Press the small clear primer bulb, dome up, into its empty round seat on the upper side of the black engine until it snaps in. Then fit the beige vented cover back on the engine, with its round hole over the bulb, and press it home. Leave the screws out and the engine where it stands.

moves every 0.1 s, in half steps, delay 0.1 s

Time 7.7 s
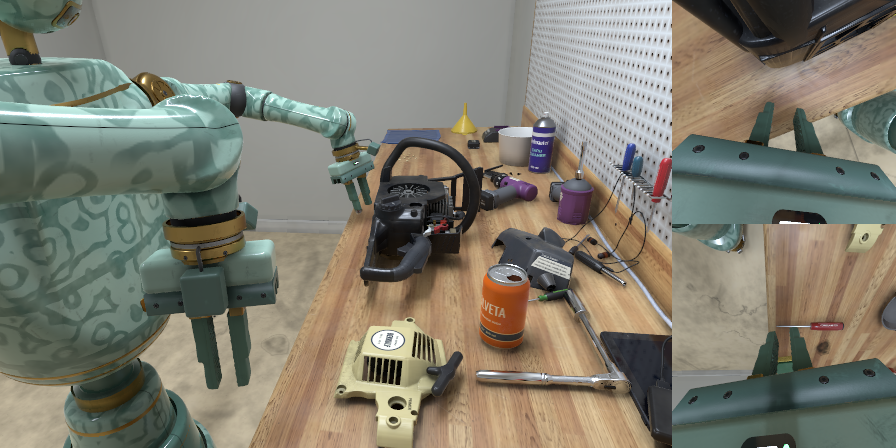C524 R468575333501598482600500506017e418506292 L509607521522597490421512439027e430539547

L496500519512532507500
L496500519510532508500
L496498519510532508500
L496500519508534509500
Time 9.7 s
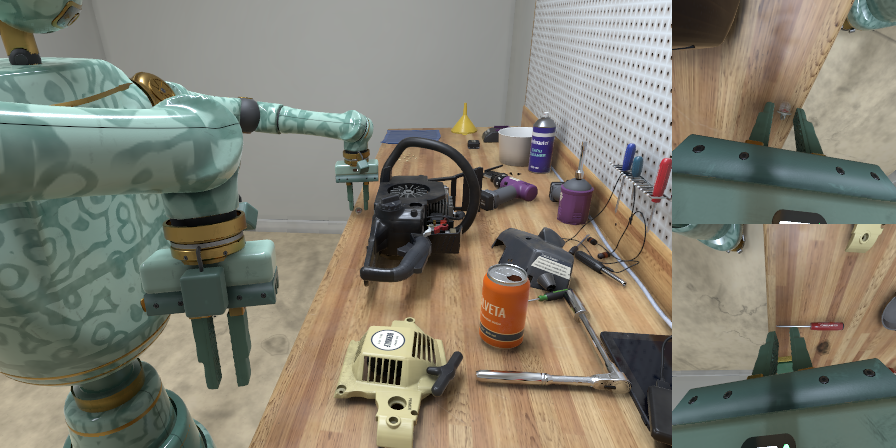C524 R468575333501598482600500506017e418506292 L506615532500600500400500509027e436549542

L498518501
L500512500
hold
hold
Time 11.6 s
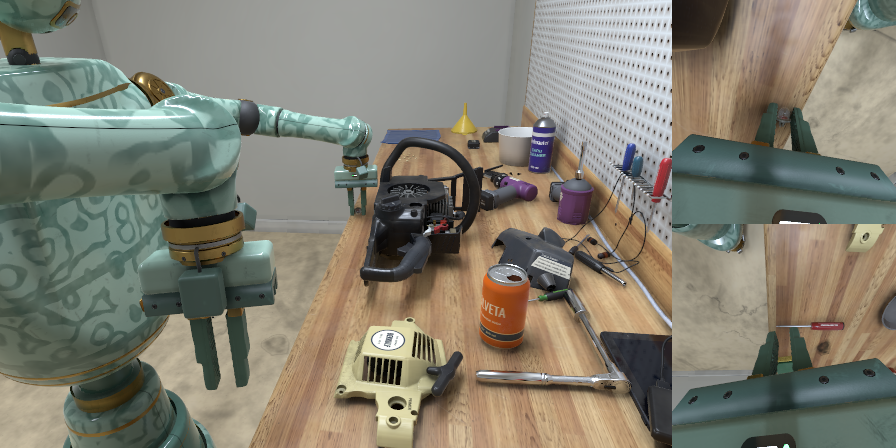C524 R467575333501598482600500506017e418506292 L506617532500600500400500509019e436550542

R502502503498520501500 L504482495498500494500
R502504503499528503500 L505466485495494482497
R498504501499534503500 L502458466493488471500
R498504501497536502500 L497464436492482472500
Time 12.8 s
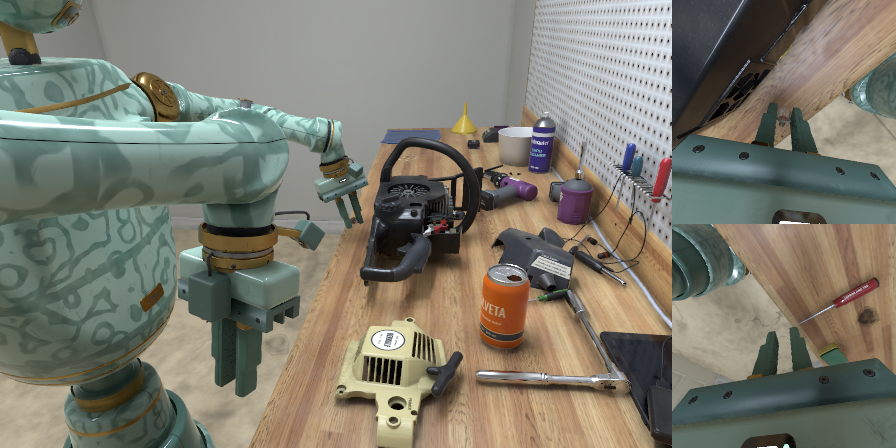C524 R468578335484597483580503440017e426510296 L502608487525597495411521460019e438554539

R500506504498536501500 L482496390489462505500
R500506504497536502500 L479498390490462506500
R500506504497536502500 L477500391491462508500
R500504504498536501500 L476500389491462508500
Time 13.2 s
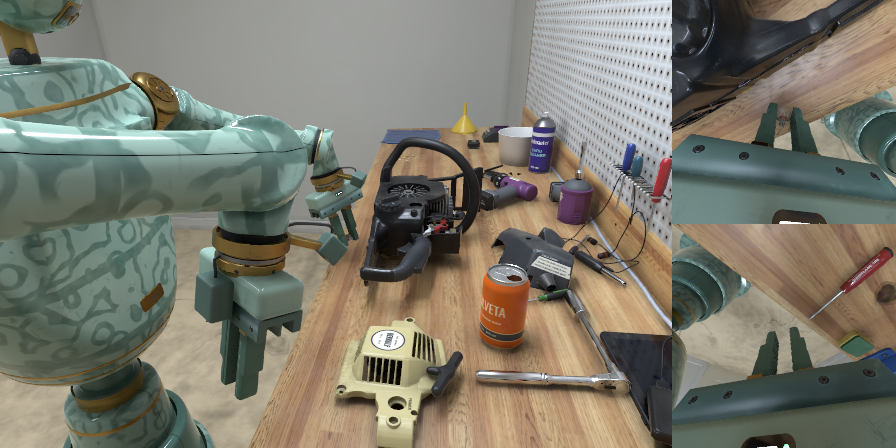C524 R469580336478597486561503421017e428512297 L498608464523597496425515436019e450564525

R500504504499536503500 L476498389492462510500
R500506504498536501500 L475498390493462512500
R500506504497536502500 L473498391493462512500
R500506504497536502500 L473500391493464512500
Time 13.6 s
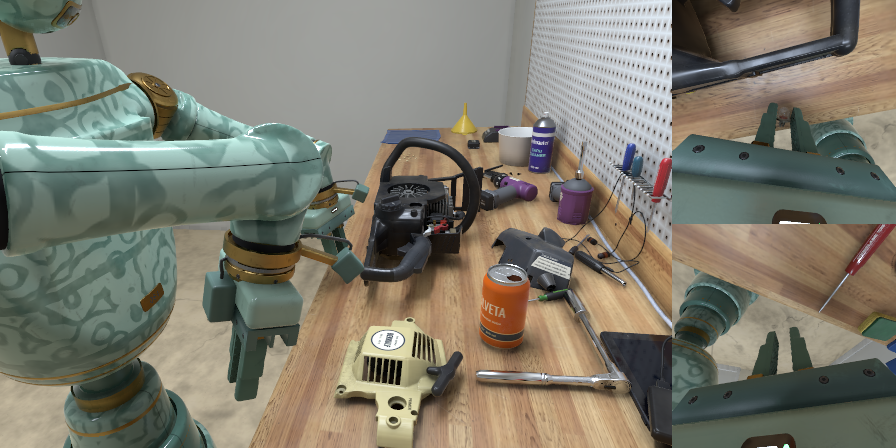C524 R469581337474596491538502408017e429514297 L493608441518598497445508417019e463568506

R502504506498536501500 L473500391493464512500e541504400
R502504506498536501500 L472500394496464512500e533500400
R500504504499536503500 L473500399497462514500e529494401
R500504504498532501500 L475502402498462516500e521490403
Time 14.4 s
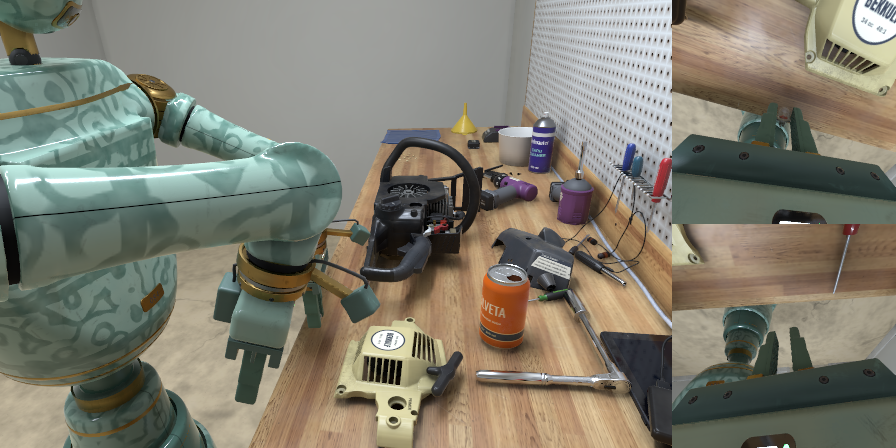C524 R470583339469595501497500400017e429518297 L484610399502600501493501400019e472567467

L494534487
L500526500
L501516502
hold
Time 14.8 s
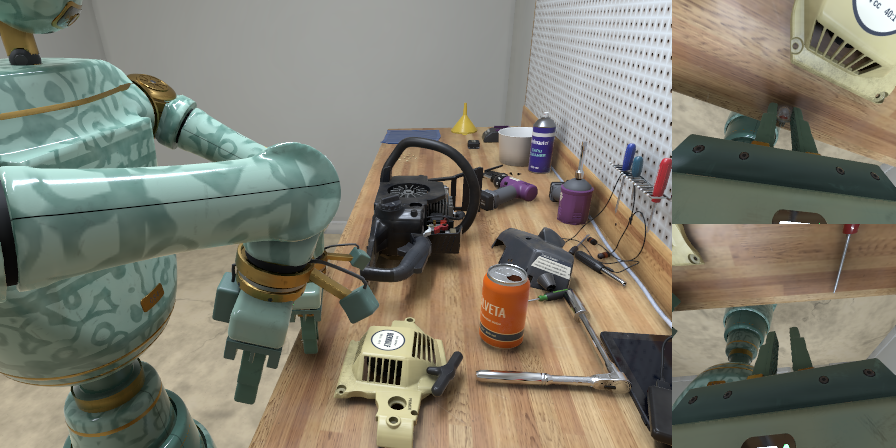C524 R470583339469595501497500400017e429518296 L483617396499600500498500400019e470570465

hold
hold
hold
L498500501
hold
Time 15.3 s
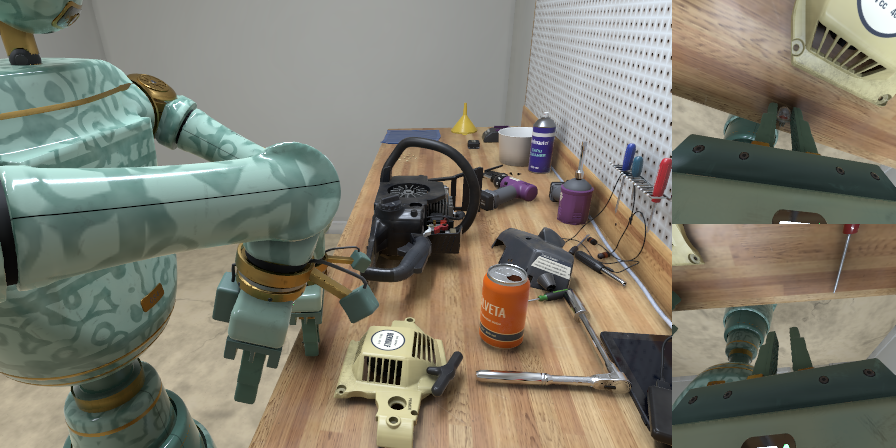C524 R470583339469595501497500400017e429518296 L483617396499600500498500400019e470570465

hold
L498498501
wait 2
L498500501
L498500501500500500491
L498502501500500500491
L499502498500500500508
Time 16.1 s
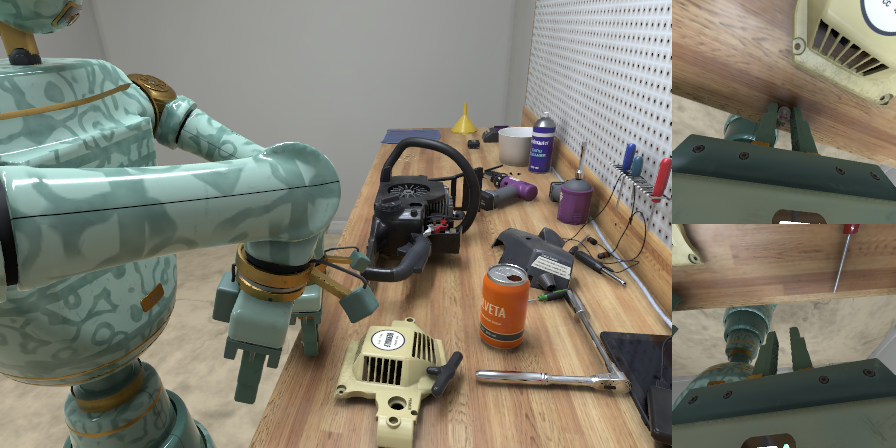C524 R470583339469595501497500400017e429518296 L483617396499600500498500400018e470570465

hold
L498500501
hold
hold
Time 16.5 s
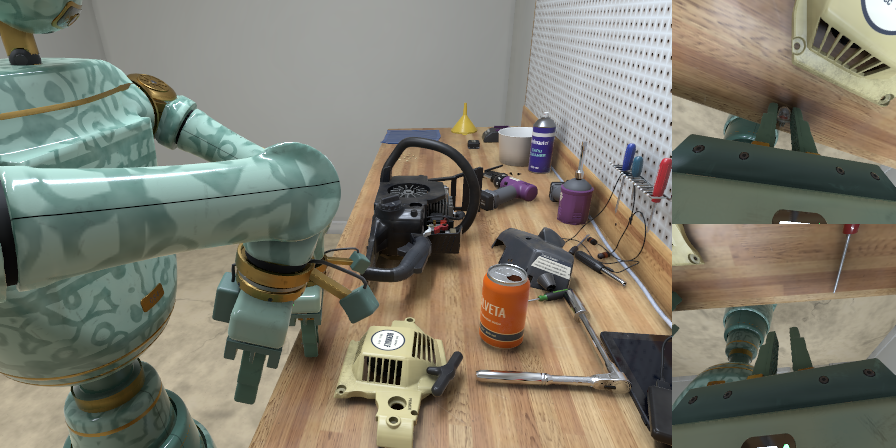C524 R470583339469595501497500400017e429518296 L483618396499600500498500400026e469570465

hold
hold
hold
L500496500
L500482500
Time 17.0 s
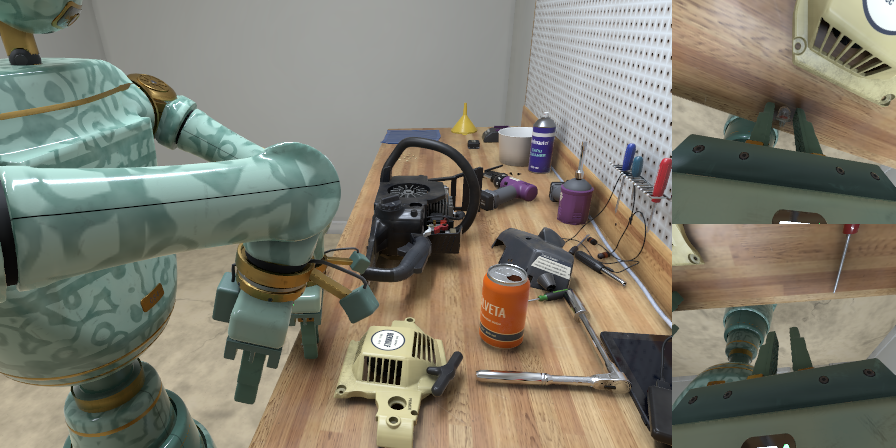C524 R470583339469595501497500400017e429518296 L483618396499600500498500400026e470570465

L500466500
L499446503499504498500
L499436510497508499500e518468512
L502434522492518498500e515476531
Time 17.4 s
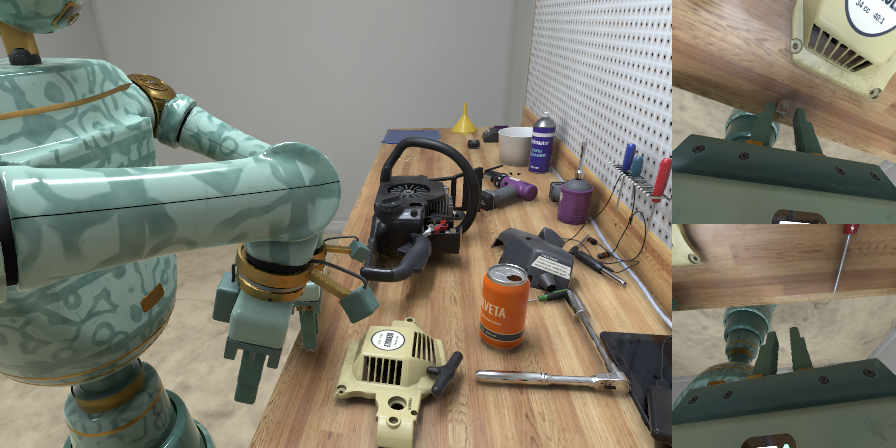C524 R470583339469595501497500400017e429518296 L483609396500600499496499400026e473564467

L506440534487526499500e510486548
L504450540486532497500
R500498504 L505460542486534497500
R503504524 L504464540484534498500
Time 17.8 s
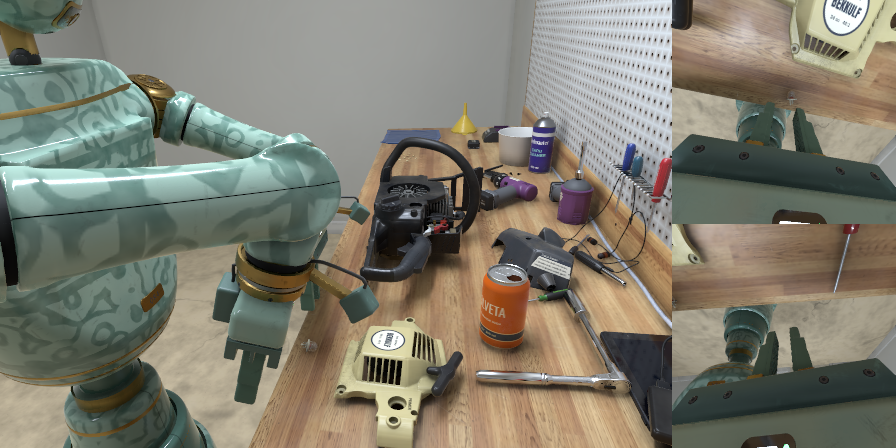C524 R470583339469595501497500400017e429518297 L484597403500600490476491403026e474563478

R510510548 L503466541486534500497
R516516573 L504466543486534497500
R518520588 L504464543486532497500e487508546
R518522595 L503464541486532497500
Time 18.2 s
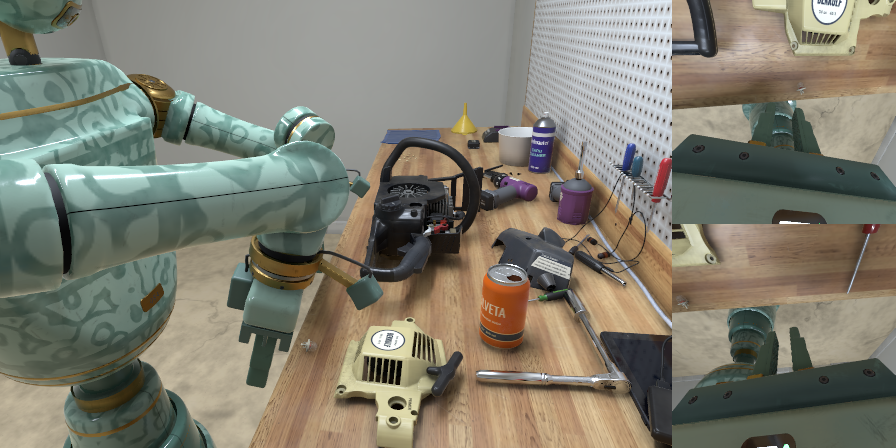C524 R472585350469595501497500400017e438521304 L484590411498598479452481414023e472564489

R519522597 L504464540485532495500
R519522597 L504464540483532492500
R519522597 L505464542484532489500
R519524592 L503464541484532489500
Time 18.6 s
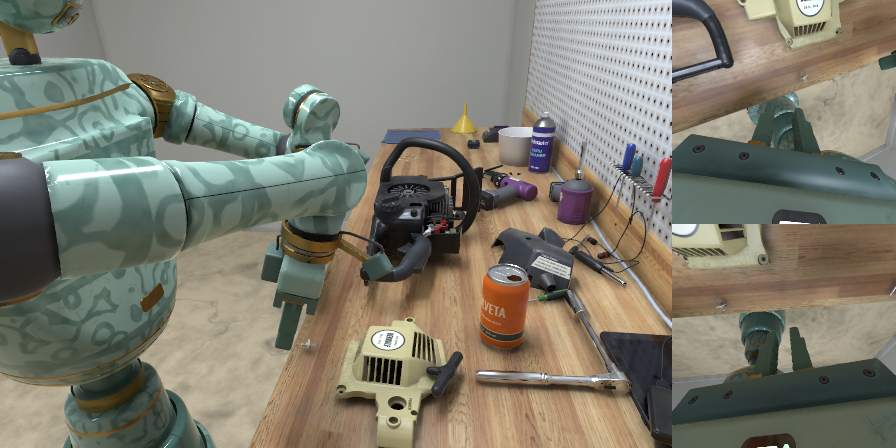C524 R477590371469595500497499400017e448526319 L485582420495595468433473431023e468564499

R518526588 L503464541484530489500
R515530576 L503464541484530489500e481506534
R511536562 L503464541485532491500e482506531
R508540545 L504464540485532491500
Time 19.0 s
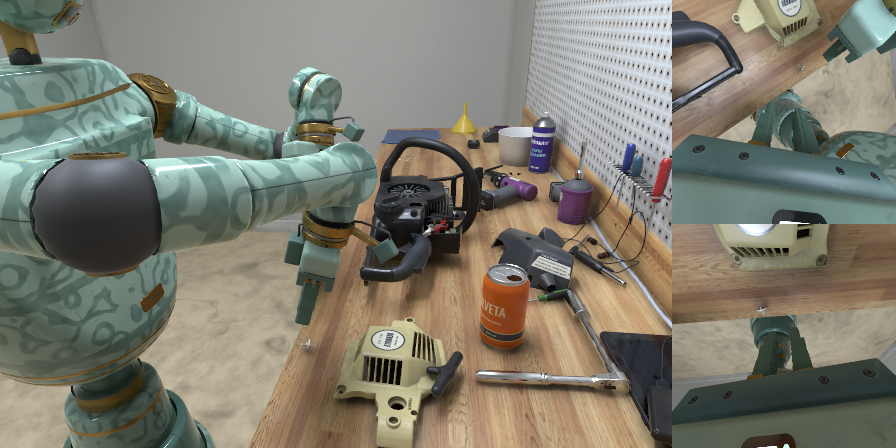C524 R480596388469595500497499400017e454531334 L486574429494590458417472452023e464565507

R506542532 L504464540484530489500
R505538523 L503464541484528486500
R504528517 L503464541483528485500
R500514507 L503464541482528483500
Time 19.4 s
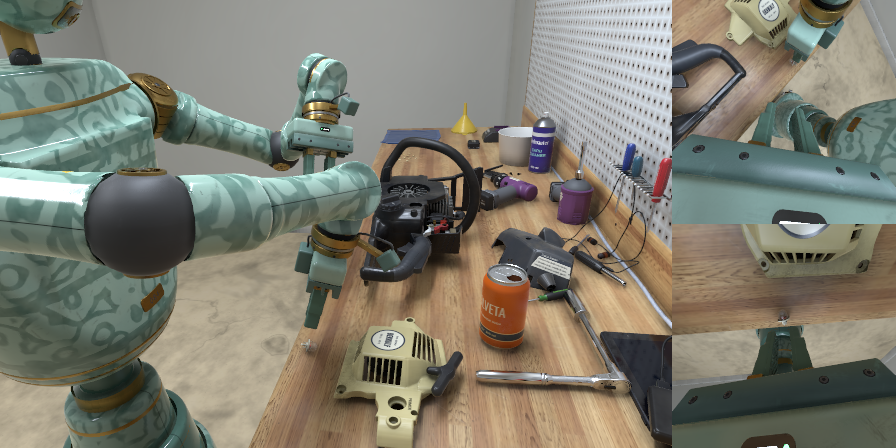C524 R482605395469595501497500400017e455536340 L487566437491585448406475476023e461565513

R498504501 L503464541482526483500e481508519
L502464539482526483500
L503464538481526481500
L503462541483528480500
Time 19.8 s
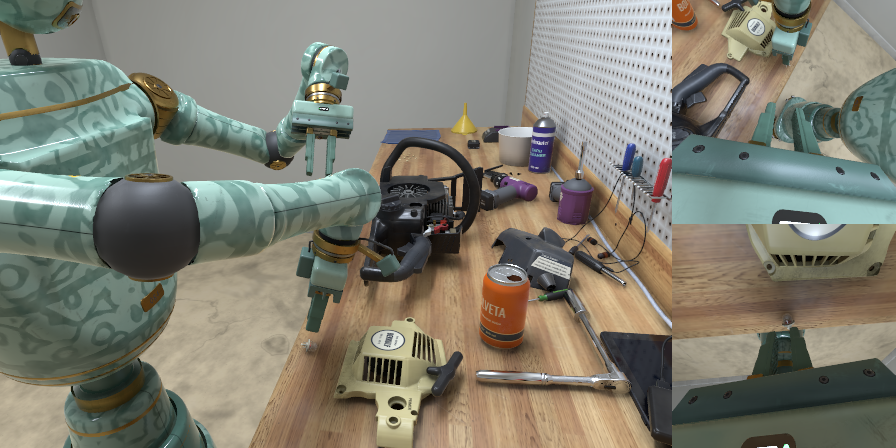C524 R482606396469595501497500400017e455537340 L487558446489578439401485498023e457566517

R500498500 L503464541484526482500e487482528
L502470532486522485500e488482526
L502476525489518490500e491484520
L500486514494510494500e496490512
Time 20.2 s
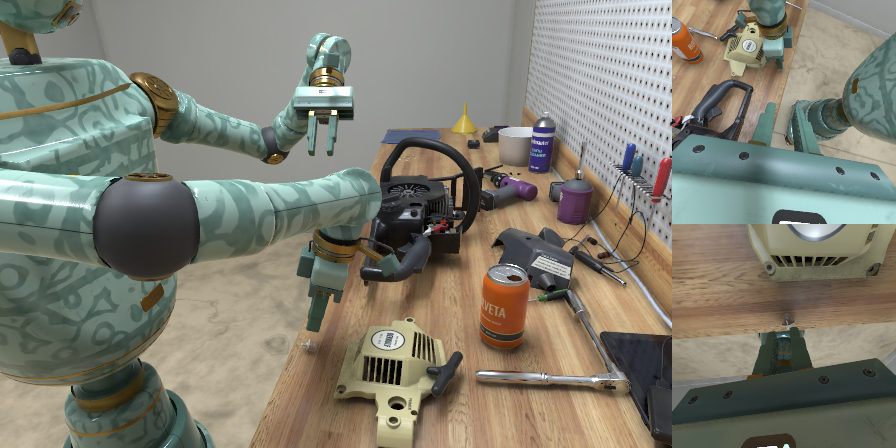C524 R482606396469595501497500400017e455537340 L488551453487572432401498517023e454563522

hold
hold
L499498498
hold
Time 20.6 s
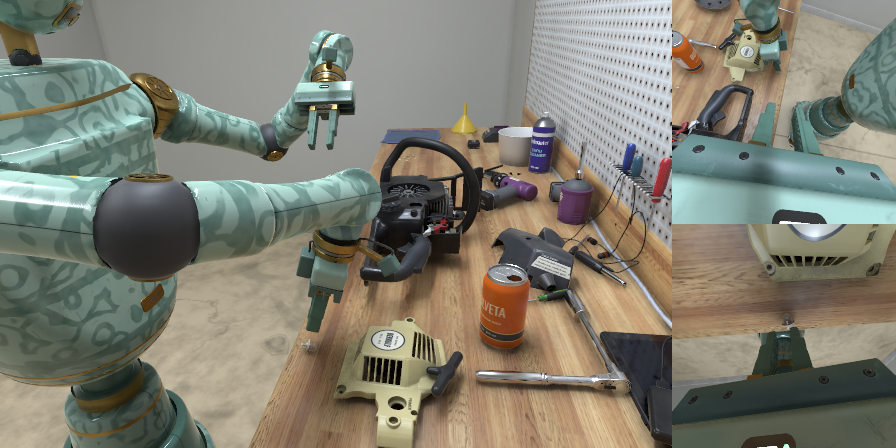C524 R482606396469595501497500400017e455537340 L488550454486571431402500520023e454563523

hold
hold
L500498500
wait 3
R491508497500498500500
R481518496500494500500
R472528494502492499500
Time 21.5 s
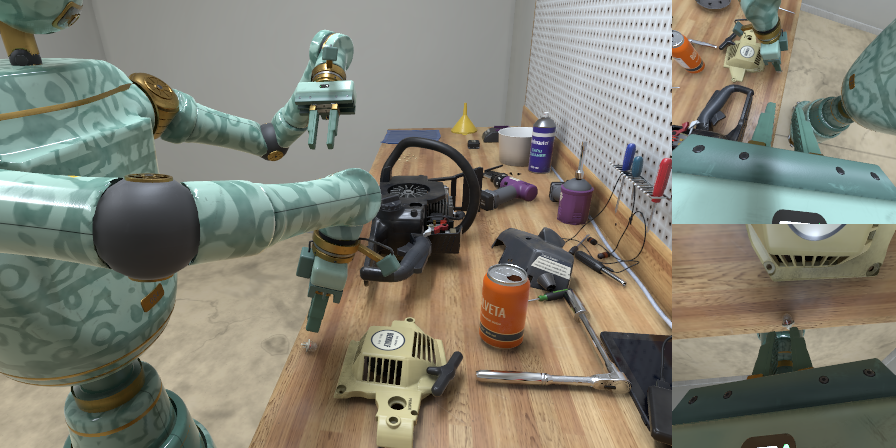C524 R481607395469595500498500400017e455538339 L488550455486571431402500520023e454562523

R469532492502492499500
R474532493
R484526498
R494518499
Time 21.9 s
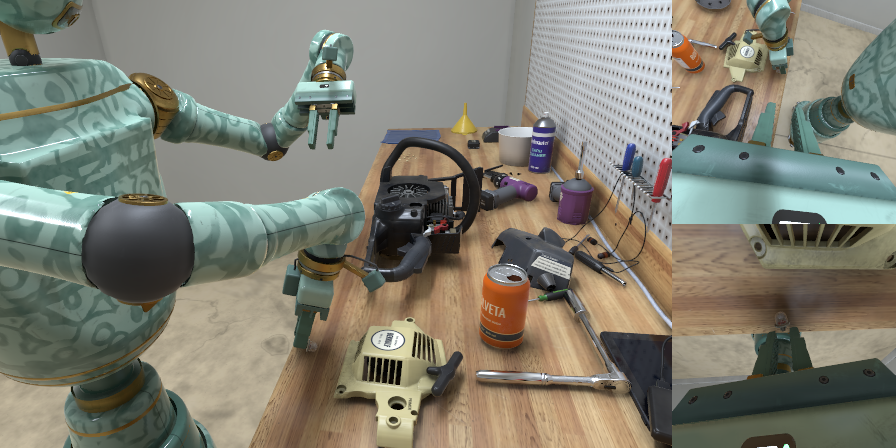C524 R475614394469595500502501400017e454542336 L488550454486571431402500520023e454562523

R503508498
R504502500
hold
hold
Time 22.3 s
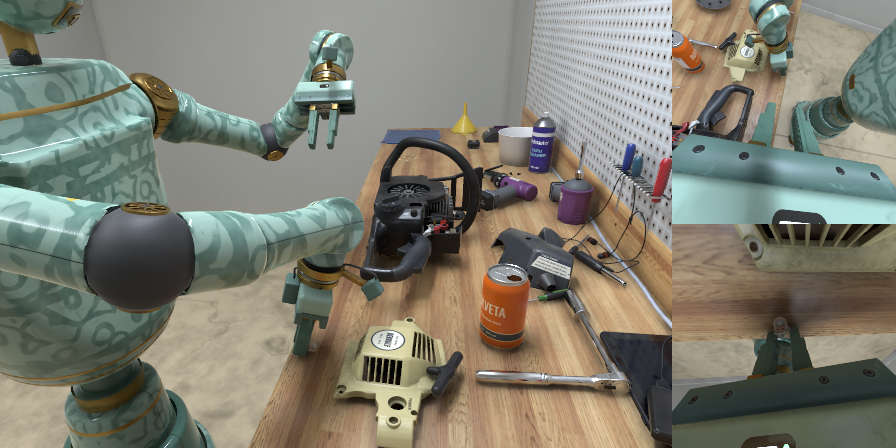C524 R476615394469595500502501400017e454542337 L488550454486571431402500520023e454562523

hold
R500498500500500500497
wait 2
R497500499
hold
R500500500500500500497
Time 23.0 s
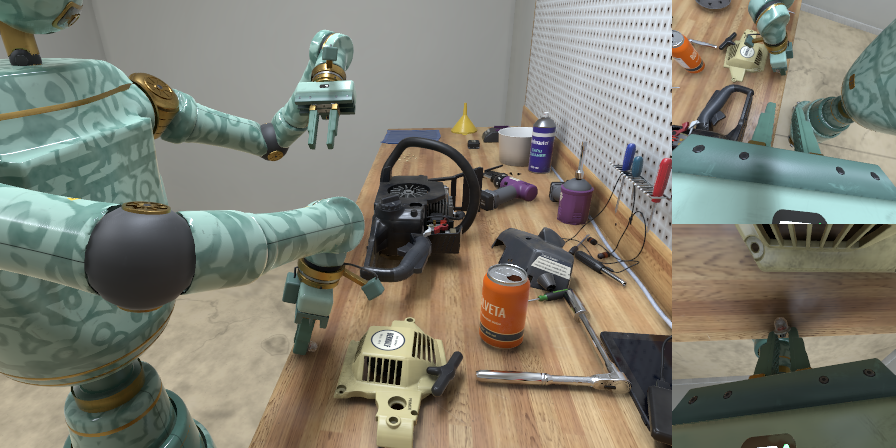C524 R476615394469595500502501400014e454542337 L488550455486571431402500520023e454562523

hold
R498500501500500500497
hold
R499498498500500500497
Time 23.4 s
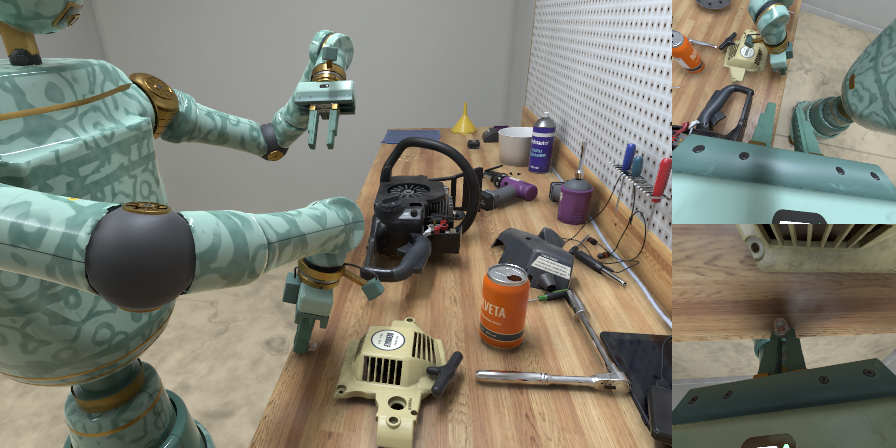C524 R476615394469595500502501400007e454542337 L488550455486571431402500520023e454562523

hold
hold
R498500501
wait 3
R500478500
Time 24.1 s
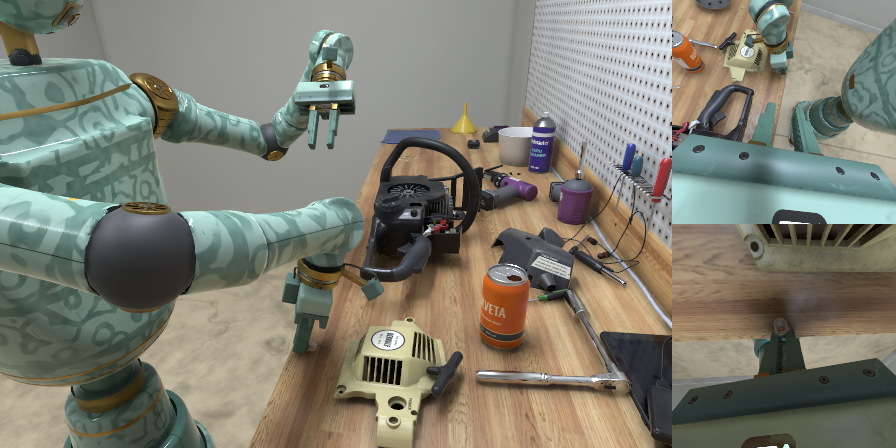C524 R476615394469595500502501400007e454542337 L488550454486571431402500520023e454562523

R500458500501498497500
R502442503505492492500
R502440506510484489500
R503450508514476484500
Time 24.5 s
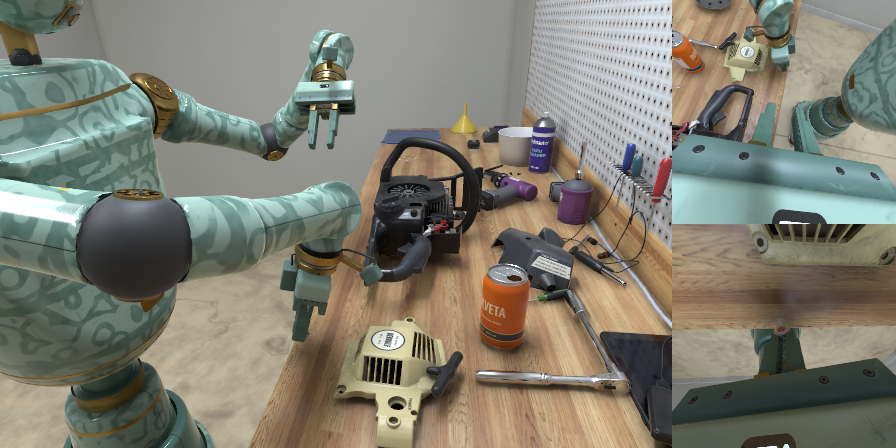C524 R476606394473596501506503400007e454536334 L488550455486571431402500520023e454562523

R504464509517474482500 L499500498
R503474512518472479500
R505478511518472479500
R503480512518472479500
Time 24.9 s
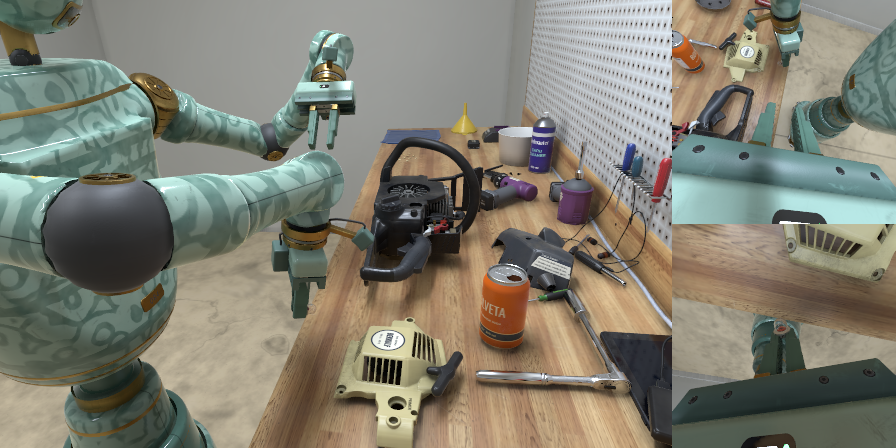C524 R477599397486599508527512404007e452533328 L488550454486571431402500520023e454562523

R503480512518472479500
R504480514518472479500
R503482512519474481500
R503482512519474481500
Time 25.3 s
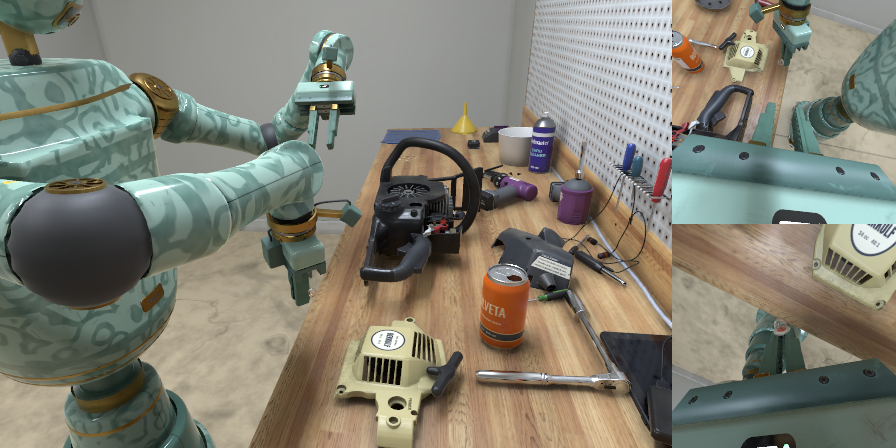C524 R478595399498598520548518414007e449533322 L488550454486571431402500520023e454562523

R503480512518472479500
R501480513518472479500
R501480513518472479500
R501480513518474479500
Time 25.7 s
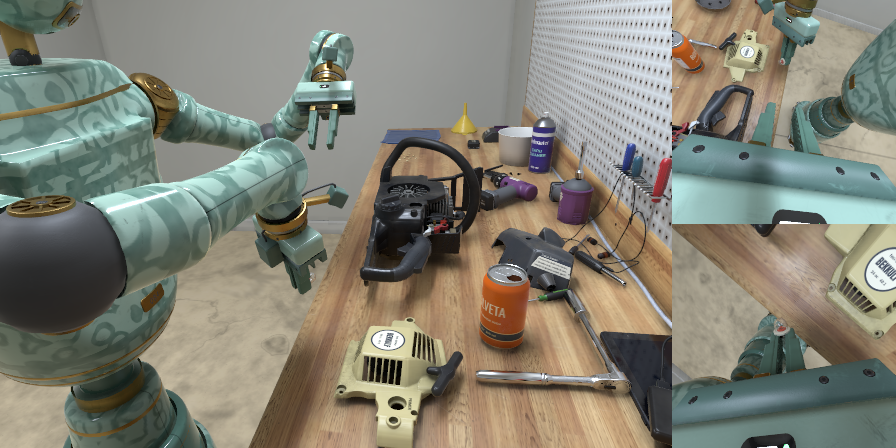C524 R479591402508594533567520429007e446534316 L488550454486571431402500520023e454562523

R501480513518474479500
R501480513518472479500
R500480514516472480500 L498500497
R500478514518472479500 L495504482
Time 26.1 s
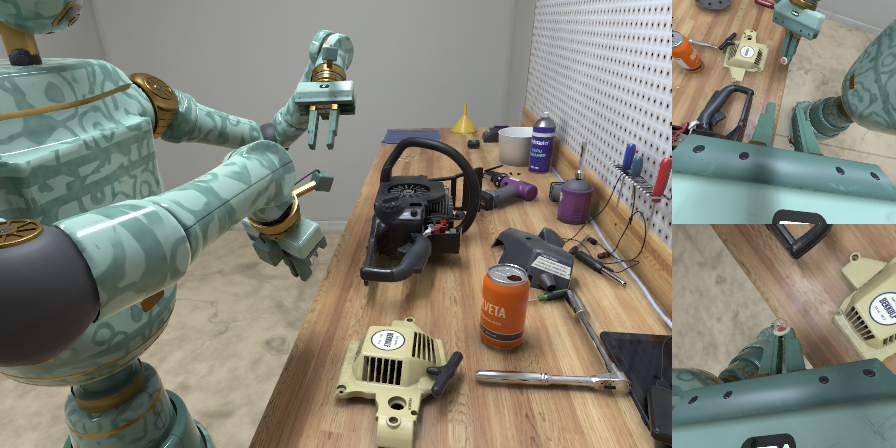C524 R479587405514587547583516446007e443537312 L488550454486571431402500520023e454563523

R499476517518472479500 L492508465
R499476517518472479500 L489514445
R501474521518472479500 L486518433e516532454
R503472527518474479500 L485522432
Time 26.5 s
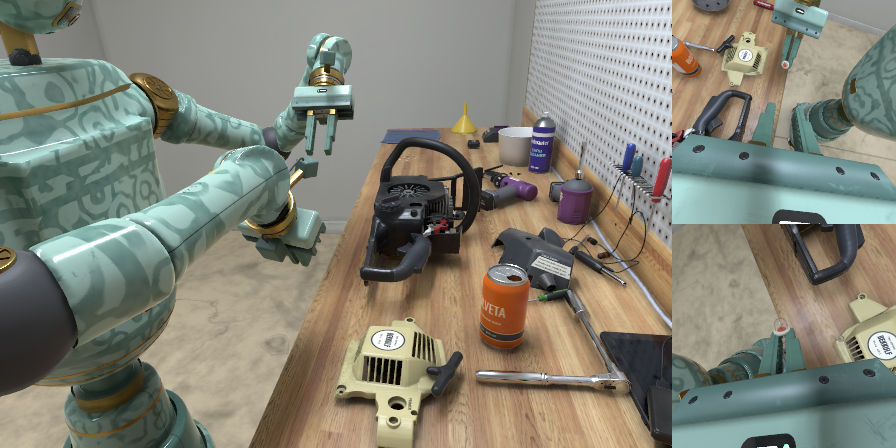C524 R479582409515578560594507466007e441540309 L486553446486571431402500520023e457567516

R503468534517476482500 L484526434
R504468540510486489500 L485532440
R506474539 L488536448498500501500e499540453
R505484526 L491532456
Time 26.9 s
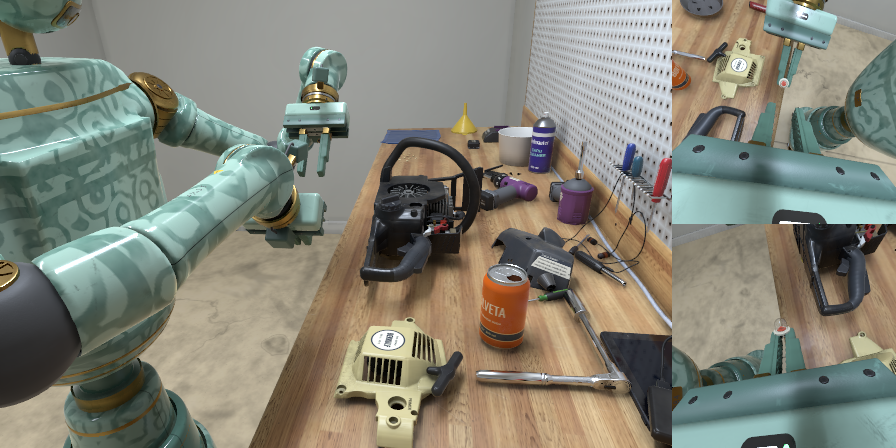C524 R480575416515571569598500480007e443540313 L484559432486571431402500520023e458574506

R501494509500500500500 L493524467
L495512482
L497504495
L498500501
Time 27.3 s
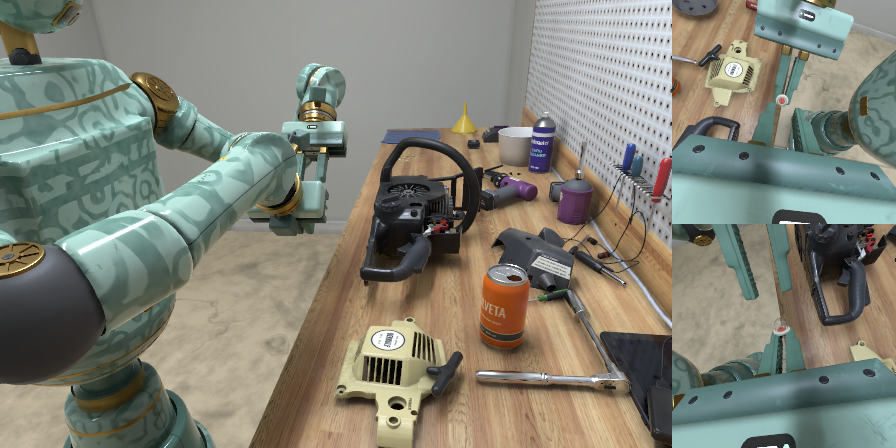C524 R481574418514571569598500480007e444540314 L482564426485571431402500520023e458577502

hold
hold
hold
L498508494
L499516487499498498500
